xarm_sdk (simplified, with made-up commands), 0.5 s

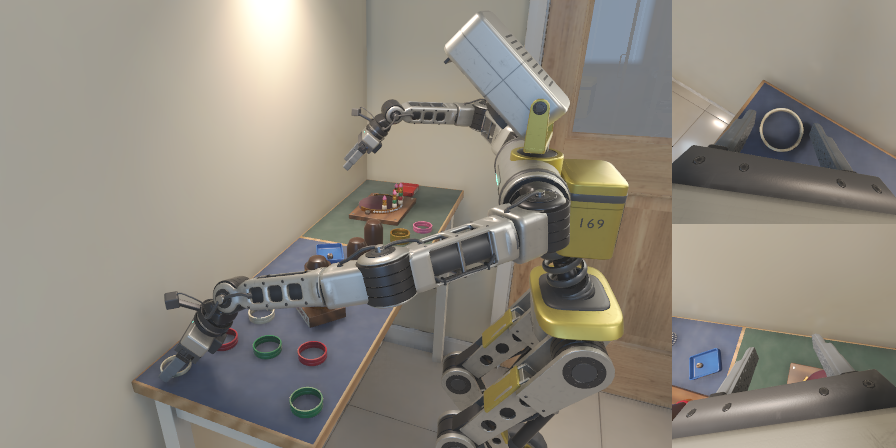R 540 -379 195, 66 13 -74, 21 -98 1, 76. L 707 405 18, 66 11 -74, 17 -99 0, 76. Base. Camera 190 1043 640, 24 -88 -41, -97 -25 -3
right.set_servo_cartesian([540.0, -379.3, 195.4, 179.6, -41.9, 12.2])
right.set_gripper_position(586)
left.set_servo_cartesian([707.4, 404.7, 18.3, 179.9, -42.1, 10.0])
left.set_gripper_position(588)
base.move(0.0, 0.0, 0.0)

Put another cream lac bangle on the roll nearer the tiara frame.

right.set_servo_cartesian([540.0, -379.5, 195.3, 179.6, -41.9, 12.2])
left.set_servo_cartesian([707.4, 404.9, 17.9, 179.9, -42.0, 10.0])
left.set_gripper_position(433)
base.move(-0.2, 0.0, 0.0)
